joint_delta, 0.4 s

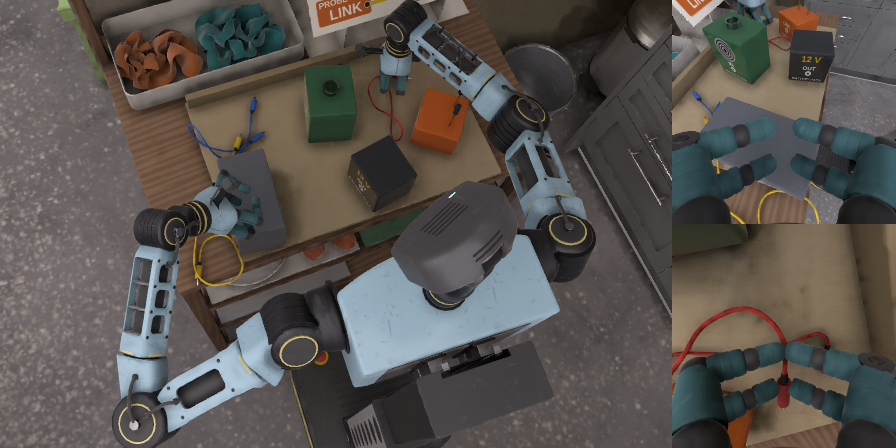R joints 72 17 -67 51 66 -92 50, 610 -164 922, 1 0 -100, 94 -34 1, 0, tips 19 -6 109, 19 8 109, -19 11 108, -19 -12 108. L joints -39 63 47 136 -65 69 -136, 358 227 1075, 27 -74 -61, -94 -34 0, 12, tips 19 14 109, 19 -14 109, -19 -14 109, -19 13 109. Torso joints 729. Base. Camera -107 299 2285, 29 -16 -94, -31 -95 7

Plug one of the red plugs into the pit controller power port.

R519505509514506470507501t500506496i500491493m500492495r500508495 L519539449452548520404501t500500500i500500500m500500500r500500501 B500500500
